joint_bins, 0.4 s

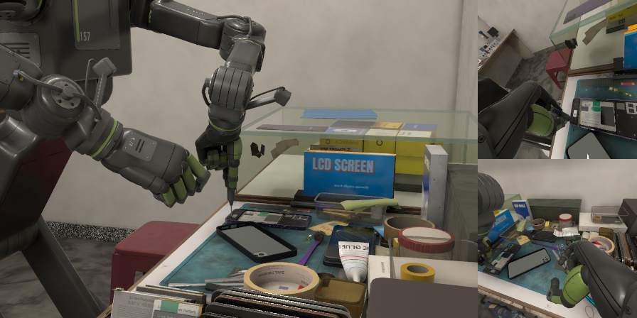R joints 105 86 -145 124 31 -6 92, 370 -244 136, 0 65 -76, 100 0 0, 16, tips 17 25 107, 17 69 108, 6 44 74, -10 40 66, -21 39 59. L joints 74 -3 -102 74 -89 111 29, 366 6 87, 5 6 -100, 59 -80 -2, 2, tips 17 -34 124, 16 -56 126, 6 -45 62, -10 -44 56, -20 -38 54. Torso joints 450. Base. Camera 690 -953 349, -29 93 -21, 95 30 -1

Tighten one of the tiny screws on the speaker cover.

128 128 128 128 128 128 128 43 128 128 128 128 128 128 128 128 128 128 128 128 128 128 128 128 128 122 152 96 135 85 0 128 128 128 128 128 128 128 128 128 128 128 128 128 128 128 128 128 128 128
